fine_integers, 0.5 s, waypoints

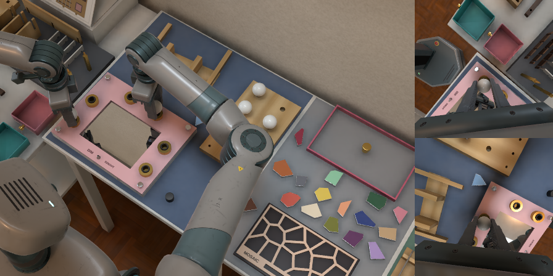R 584 135 845, 0 0 -100, -97 -23 0, 36. L 449 320 845, 0 0 -100, 71 70 0, 37. Base. Camera -43 -431 2226, 40 25 -88, 51 -86 -2
58443,13507,84475,-24587,19551,-46,3640,44906,32010,84489,-12155,-28949,40,3656,0,0,0

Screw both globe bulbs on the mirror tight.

58487,13481,84452,-29288,11370,-53,4740,44990,31905,84372,-4339,-31086,74,4656,-6,-11,-5
